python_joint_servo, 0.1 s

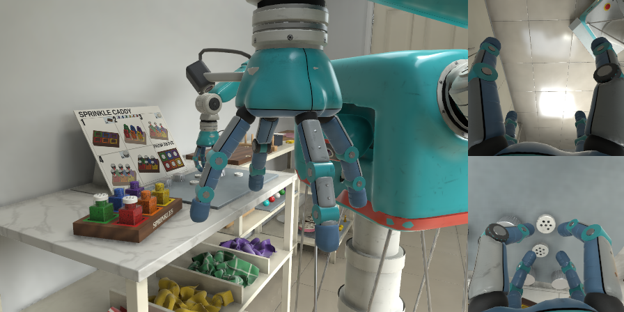R joints 54 116 -78 124 97 -58 5, 279 -512 75, 0 0 -100, 96 27 0, 43, tips 0 -28 123, 28 0 123, 0 28 123, -28 0 123. L joints 58 79 -29 113 -80 111 -41, 394 372 240, 0 0 -100, 0 -100 0, 126, tips 0 73 123, 73 0 123, 0 -73 123, -73 0 123. Torso joints 406. Base. Camera 515 646 335, -27 -95 -18, -96 27 1
right.servo_j([0.934, 2.019, -1.358, 2.170, 1.695, -1.015, 0.090])
right.gripper.move(0.043)
right.move_thumb(0.000, -0.028, 0.123)
right.move_index(0.028, 0.000, 0.123)
right.move_middle(0.000, 0.028, 0.123)
right.move_ring(-0.028, 0.000, 0.123)
left.servo_j([1.019, 1.375, -0.509, 1.972, -1.397, 1.942, -0.717])
left.gripper.move(0.126)
left.move_thumb(0.000, 0.073, 0.123)
left.move_index(0.073, 0.000, 0.123)
left.move_middle(0.000, -0.073, 0.123)
left.move_ring(-0.073, 0.000, 0.123)
torso.move(0.406)
base.move(0.000, 0.000, 0.000)

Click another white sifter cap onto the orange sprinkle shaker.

right.servo_j([0.927, 2.011, -1.363, 2.166, 1.686, -1.006, 0.094])
right.move_middle(0.000, 0.027, 0.123)
